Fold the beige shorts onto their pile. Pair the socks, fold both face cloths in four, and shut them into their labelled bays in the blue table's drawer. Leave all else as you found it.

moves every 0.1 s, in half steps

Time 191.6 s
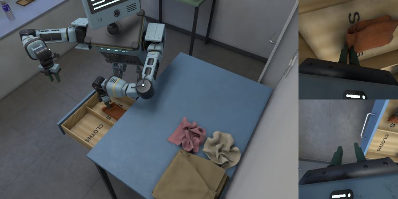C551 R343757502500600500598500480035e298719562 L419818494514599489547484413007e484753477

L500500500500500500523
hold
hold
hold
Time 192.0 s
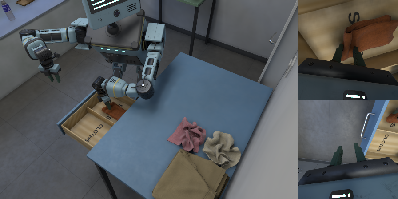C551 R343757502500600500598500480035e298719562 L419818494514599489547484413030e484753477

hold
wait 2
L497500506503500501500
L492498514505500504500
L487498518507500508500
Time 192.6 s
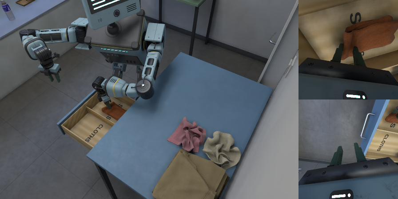C551 R343757502500600500598500480035e298719562 L418818496512599491548486413030e484754477

L486498521507500510500
L486498521508500511500
L488496520508500511500
L492494515508500511500
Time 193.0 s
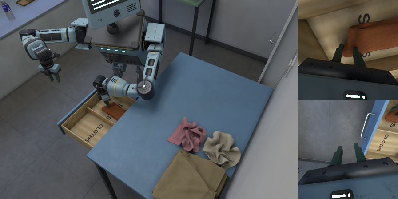C551 R343757502500600500598500480035e298719562 L415817500505600497548495413030e486756477

L494488510507498510503
L497478506
L498466505501496502503
L497454504e495472491
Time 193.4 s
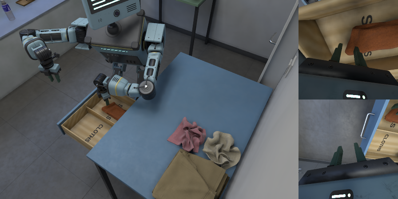C551 R343757502500600500598500480035e298719562 L414813502500600500550500413035e487755477

L499446503500496500500
L504442500500492500500
L511442494500488500500
L522440486500486500500
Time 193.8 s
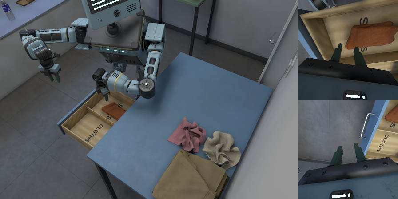C551 R343757502500600500598500480035e298719562 L415801502500600500555500416035e488749475

L531436481500484500504
L541434475502484499500
L547432473502484499500
L550434471500484500500e550458491
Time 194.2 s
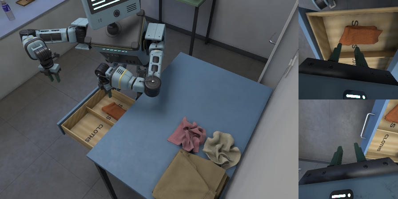C551 R343757502500600500598500480035e298719562 L423786497500600501565501424039e496742472

L550438471499484498503e553448492
L548444472499482498500e554450496
L549448473500482500500e555452500
L552452474500482500500e556458504
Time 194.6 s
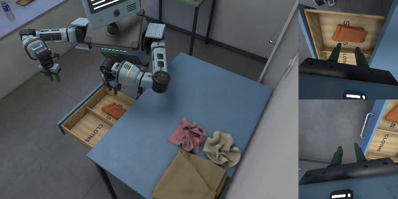C551 R343757502500600500598500480035e298719562 L434774490500600500574500433042e508731471

L555454475500482500504e558464507
L556456477500482500500e563452511
L559456475502482499500e568452516
L562458476502482499500e567468518
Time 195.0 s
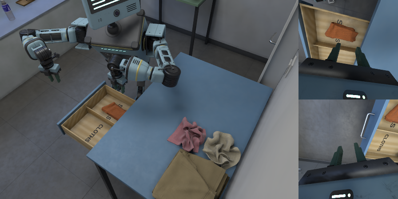C551 R343757502500600500598500480035e298719562 L446764485500600500582500443046e522722473

L564462475500482500503e566482521
L560468477500484500500
L557470478499484498500
L546478484499488498500
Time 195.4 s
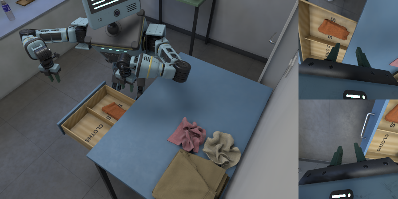C551 R343757502500600500598500480035e298719562 L458757480500600500588501453049e535719478

L535484488500492500500
L519494494502496499500
hold
L499500498
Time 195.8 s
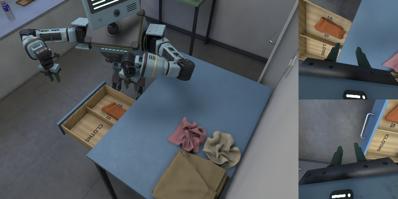C551 R343757502500600500598500480035e298719562 L464755478500600501591500458049e539719480

hold
L500500500
B502501506
B504504516
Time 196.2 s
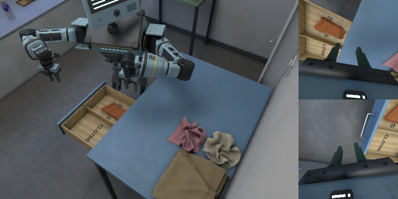C551 R343757502500600500598500480035e298719561 L464755478500600501591500458049e539719480

B508507528
B511509538
B513511548
B515514557
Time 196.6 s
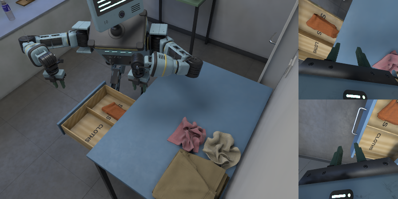C551 R356757486500600500600500491035e305719540 L479755476500600501595500468049e553719486

B518516565
B520517571
B520518576
B521519579
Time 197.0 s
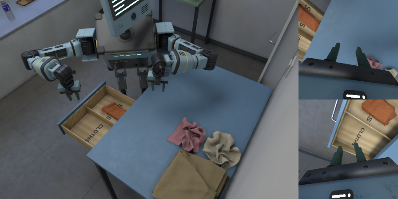C551 R385757460500600500599500512035e323719503 L507755476500600501599500488049e577719502

B521520579
B521520579
B520519576
B519518573
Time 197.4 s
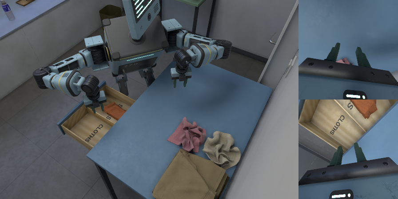C551 R419757441500600500595500532035e353719467 L535755482500600501600500509049e601719525

B518516567
B516514560
B514512551
B512510541
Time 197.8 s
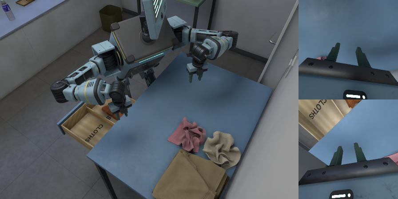C551 R456757430500600500586500551035e382719444 L561755494500600501595500530049e614719546

B509507531
B505504520
B502502509
hold
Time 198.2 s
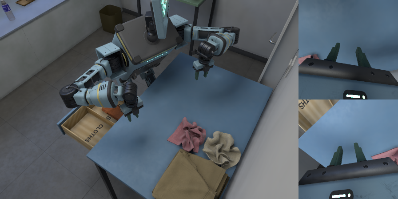C551 R468757428500600500582500557035e393719437 L568755499500600501593500536049e618719555

hold
hold
hold
hold
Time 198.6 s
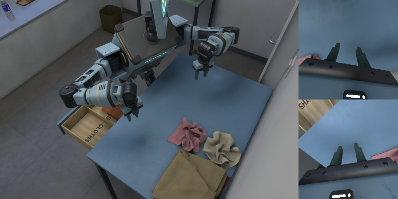C551 R468757428500600500582500557035e393719437 L568755499500600501593500536049e618719554

R508502498499498498500 L496502488498504501500
R516506496499494498500 L490502473497510499500
R525510491497490499500 L485504460497516499500
R531512490496488497503 L481506451496520500497
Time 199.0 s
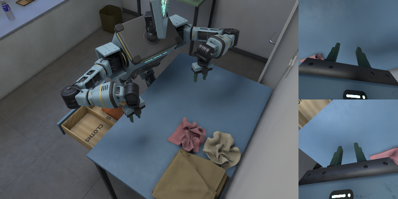C551 R471758427501600499580500560035e395719436 L566755494500600499596500530049e617719550

R535512490497488495500 L478508443496522500500
R539512488497486495500 L477506437493524499500
R541514487495486496500 L476506435493526499500
R541516487495486496500 L476508435493526499500
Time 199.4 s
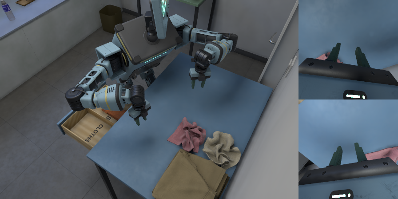C551 R480762424504600496573499569038e401720433 L561757480499600495600501510046e612720539

R540514490495486496500 L476508435493526499500
R539514488495484496500 L476508435493526499496
R541514487495484496500 L477506437493526499500e470500457
R541514487495486496500 L477506437493524499500e469494460
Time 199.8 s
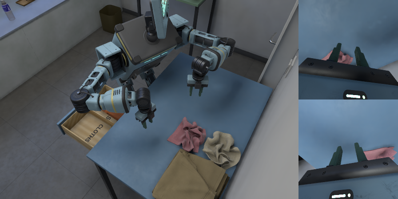C551 R489765421508599494565500576038e407721430 L555758466498600490600501490042e606721530

R537512489495488496500 L478506442493522499500
R534512491498488496500 L480506447493522499500
R526510493498490496500 L484504458496518500500
R519506494498492496500 L488502470497512499500
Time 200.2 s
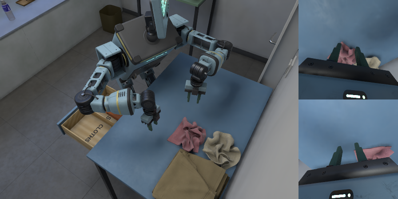C551 R495767420511599493559500581038e413721429 L552760456497599488597500477042e600721523

R510502497 L493502483497506499500
hold
hold
hold
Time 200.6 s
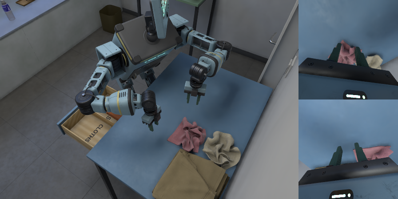C551 R496767419512599492557500582038e413722428 L551760454497599487597500474042e599721521

R506502499 L501504497496504502497
R514504497 L503508496493510504500
R523504497e520490496 L504512495491516505500
R528506496e527494495 L505516493489520508500
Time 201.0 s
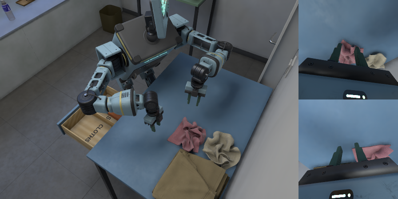C551 R500768419512599492557500582038e416721428 L551762453492598482594501466039e601724523

R529508495498500501500 L503520489487524509500
R529510495498500501497 L503524489486524508497
R531508495 L501522488484526509500
R530512493500500500496 L501524488484526509500
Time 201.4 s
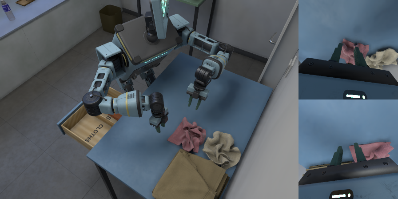C551 R506770418511599492557500582034e423721426 L552767451481595474586503449036e604730527

R530514493 L500524487484526509500
R528516494 L498524488485526510497
R527516495 L495526487485526510500
R527516495 L495526487484526509500e506528515
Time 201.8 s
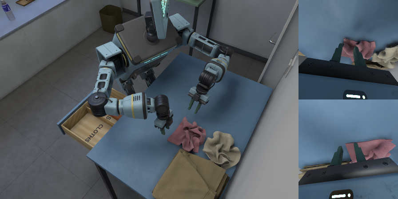C551 R511773416511599492557500582034e429723426 L551771448470590469575502434033e606738530

R523516492 L495526487488520507500e503522510
R523518492 L494526485491514505500
R521520493 L489530483495508503500
R521520493 L488528482
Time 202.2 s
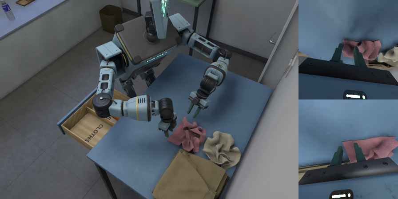C551 R517777415511599492557500582034e434724425 L549778445463587466567500426033e606742531

R518522495 L486526483
R515520494 L484524484
R511518494 L488520486500500500500
R509514495 L490514490
